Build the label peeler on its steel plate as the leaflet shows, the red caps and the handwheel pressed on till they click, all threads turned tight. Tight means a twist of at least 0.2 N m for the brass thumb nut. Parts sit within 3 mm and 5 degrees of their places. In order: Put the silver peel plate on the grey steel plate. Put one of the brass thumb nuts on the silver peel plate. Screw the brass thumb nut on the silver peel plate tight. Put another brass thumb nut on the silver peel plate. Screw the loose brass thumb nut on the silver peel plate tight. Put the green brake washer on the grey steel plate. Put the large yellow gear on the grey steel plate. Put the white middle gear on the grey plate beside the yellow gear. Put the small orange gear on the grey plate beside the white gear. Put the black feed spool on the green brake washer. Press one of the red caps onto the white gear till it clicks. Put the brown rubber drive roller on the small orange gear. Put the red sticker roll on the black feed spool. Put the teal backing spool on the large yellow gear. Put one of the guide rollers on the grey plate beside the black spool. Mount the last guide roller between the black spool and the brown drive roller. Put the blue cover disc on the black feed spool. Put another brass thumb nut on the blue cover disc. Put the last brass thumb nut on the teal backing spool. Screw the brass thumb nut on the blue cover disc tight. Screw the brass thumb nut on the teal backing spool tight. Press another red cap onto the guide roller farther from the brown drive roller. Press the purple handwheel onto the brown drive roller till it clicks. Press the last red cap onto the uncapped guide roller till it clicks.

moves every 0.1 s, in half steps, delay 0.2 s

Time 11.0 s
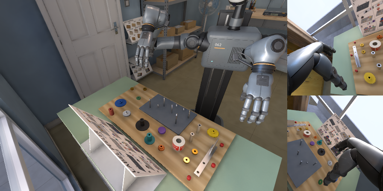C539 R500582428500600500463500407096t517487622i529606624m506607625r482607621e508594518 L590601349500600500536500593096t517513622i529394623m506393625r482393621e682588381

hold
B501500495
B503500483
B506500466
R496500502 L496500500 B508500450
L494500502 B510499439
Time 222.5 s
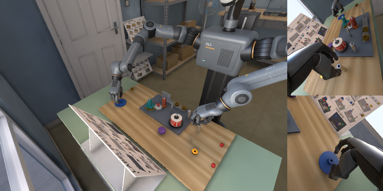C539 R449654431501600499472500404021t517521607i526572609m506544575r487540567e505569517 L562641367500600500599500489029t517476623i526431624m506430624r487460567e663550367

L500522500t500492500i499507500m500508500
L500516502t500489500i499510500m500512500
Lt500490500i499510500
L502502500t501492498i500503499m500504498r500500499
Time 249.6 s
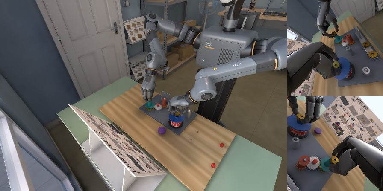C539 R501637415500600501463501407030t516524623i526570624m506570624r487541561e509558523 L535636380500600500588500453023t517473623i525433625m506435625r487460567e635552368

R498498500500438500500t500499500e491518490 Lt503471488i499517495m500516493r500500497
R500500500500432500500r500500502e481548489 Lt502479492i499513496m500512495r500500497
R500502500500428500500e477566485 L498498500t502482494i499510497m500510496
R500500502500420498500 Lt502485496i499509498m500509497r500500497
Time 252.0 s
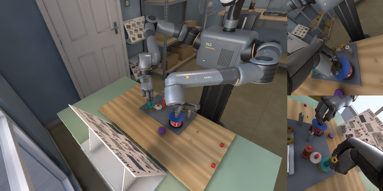C539 R500636415501600501496501400018t516529623i525564624m506563624r487541558e508562524 L534636380500600500468500405019t517471623i525435625m506436625r486457556e606575376

R502500498500590502500t503513497i499493498m500494498r500501499 L498500500498580498500t500490497i500505498m500505498
R502500498500598502500t502514496i499491497m500493497 L500500500500546498500t500499500i500501500m500501500
R502500498500602502500t502518495i499489497m500491497 L500500500500516500500t500501500i500499500m500499500
R500500496500604502500t502518494m500491496 Lt500502500i500499500m500498500
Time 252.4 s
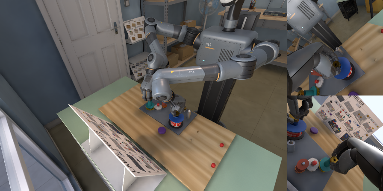C539 R500636415501600501440501420018t517530623i525565624m506564624r486542557e507566523 L534637380500600500421500439019t517471623i525435625m506436624r486457556e596577387

R500500498502588502500t502511497i499493498m500494498e497500416 L500500500498484500500t500502500i500498500m500498500
R500500498502550502500t501502500i500499500m500499500 L500500500498442500500t500503500i500498500m500498500e522494473
Rt501499500i500501500m500501500 L502500498500406500500t500504500i500496500m500497500e549488447
Rt501499500i500503500m500502500 L504500498502392502500t500502500i500496500
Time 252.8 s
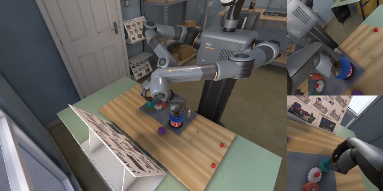C539 R500637415501600500402501479018t516530623i525564624m506564624r486543556e505567507 L534637380500600500419500441023t517473623i525433625m506434625r486457556e595577387

R502500500502484500500t501499500i500503500m500503500 L504500498502388502500t500501500m500497500r500501502e592476424
R502500500502444500500t501498500i500503500m500503500 L504498500502388502500i500499500r500501505
R500500502500412500500t500497500i500503500m500504500 L502496502502388502500t500501500i500501500m500498500r500501505e603462444
R500500506500400500500 L502496504500390502500r500501505
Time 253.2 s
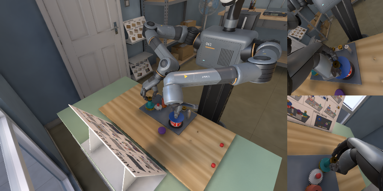C539 R500637414501600500402501482023t516527623i525567624m506566624r486543556e505567506 L534637379500600499481499402030t517476623i526428625m506431625r486458557e609574374

R498498506500398500500t500498500r500499503 L502498504500392502500t500496501i500505500m500505500r500501506e587438479
R498498504500402498500t500498500r500498506 L502500502502396502500i499506500r500501505
R498498502498410498500i500501500r500498508e512478529 L502500500502408502500t500496500i499506500m500505500e545420513
R496498500498418498500 L502500502502444502500i500502500
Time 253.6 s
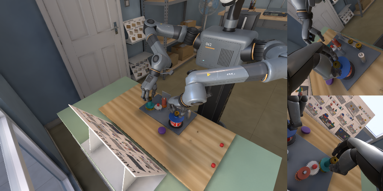C539 R501637415500600501436501423029t517525623i526570624m506570624r486542557e506567522 L534637380501600498559498419030t517476623i526430625m506430625r487459563e629564365

R494498500498426500500r500500504 L500498500500480502500t501488497i500506498m500506498r500500499
R496500498500430500500r500500503 L500500498t502477492i499511496m500511495r500500497
R498500498500430500500e489526479 Lt503472490i499514495m500513494
R502500498500426498500e485550479 Lt503474491i499513496r500500497
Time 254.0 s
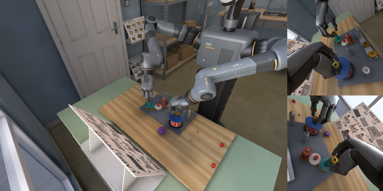C539 R500637415500600501494501400031t516523623i526571624m506570624r487540565e508563525 L535636380501600500588499453021t517473624i525434625m506435625r487460566e635552368

R500500502500418498500 Lt502475491i499514496r500500497
R500500500500408498500 Lt502476492i499513496
R500498498502400500500t500504500i500496500m500496500 Lt502478492i499512496m500510496r500500497
R500500498502396500500t500505500m500495500 Lt502479493i499511497r500500497
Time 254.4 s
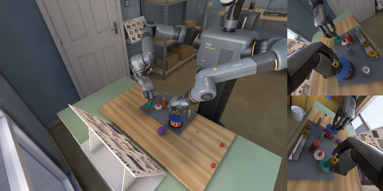C539 R500636415500600500548500412031t516523623i526571624m506570624r487540567e505571519 L535637380501600500588499453018t517470623i525435624m506436624r487460562e635553368

R500500500502412498500i500496500 Lt502481494i499510497m500508497
R500500500502452498500t500504500i500496500m500495500 Lt502483494i499509497r500499498
R500500500502484500500t500501500i500500501m500499500 Lt501484495r500499498
Rt501512497i500495499m500495498r500500499 Lm500507497
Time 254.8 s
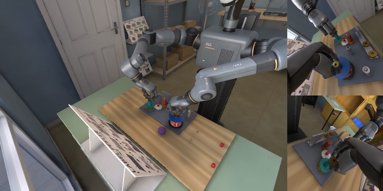C539 R500636415501600499594498465024t517526624i525567624m506566624r487540567e504579503 L535637380501600500588499453018t517471623i525435625m506436624r487460559e635552368

Rt502524492i499490497m500491496r500500497 Lt501482495m500508497r500499499
R500500500502516502500t503526491i499489496m500489495 L500500500500514500500t502481494i499510497m500509497
R500500502500552502500t502523492m500491496r500500497e497480550 L500500500500552500500r500499499e485558481
R500500502500582502500t503523492m500490496r500500497 L500500498500588500500m500508497e461578484
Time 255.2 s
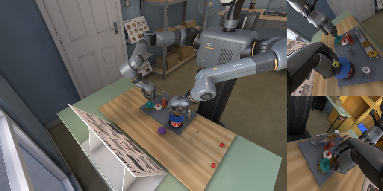C539 R500636415501600499596498472019t517529623i525565624m506563624r487540566e504579500 L535637380501600500588499452019t517471623i525435624m506436624r487459557e635552368

R500500502500596500500m500491496 L498500498502604500500
R500500500500598500500t503522492r500500497 L498500498502606500500e419560519
R500500500500590500500t503521493i499491497r500500497e514462561 L498500500502598500500
R500500500498582502500 L498500500500588498500
